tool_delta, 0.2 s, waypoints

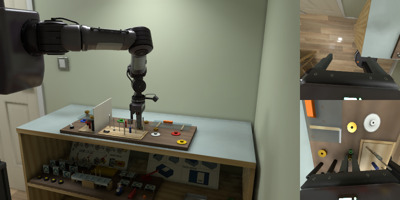R -57 457 1232, 0 100 0, -15 0 -99, 10. L -799 207 1456, 0 100 0, 95 0 -32, 110. Base. Camera 497, 0 25 97, 100 0 0

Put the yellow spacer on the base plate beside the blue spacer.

R500500487500499500490 L500500500 B500500500
